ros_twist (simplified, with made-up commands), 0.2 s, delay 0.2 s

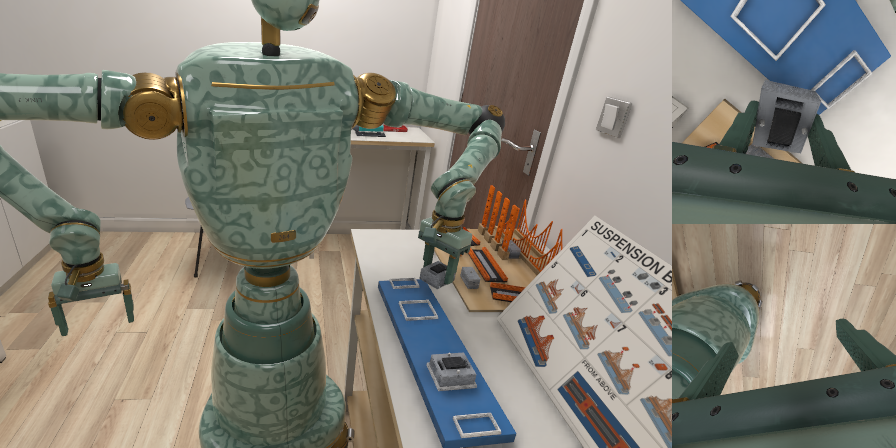R 152 -398 790, 0 0 -100, 0 -100 0, 110. L 309 329 855, 0 1 -100, -96 -26 0, 53. Base. Camera 965 -250 1376, -81 38 -44, 40 92 5

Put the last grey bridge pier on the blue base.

right_twist: {linear: {x: 0.000, y: 0.000, z: 0.000}, angular: {x: 0.00, y: 0.00, z: 0.00}}
right_gripper: {position: 0.110}
left_twist: {linear: {x: 0.088, y: -0.139, z: -0.022}, angular: {x: -0.01, y: -0.02, z: -0.90}}
left_gripper: {position: 0.050}
cmd_vel: {linear: {x: 0.000, y: 0.000}, angular: {z: 0.00}}
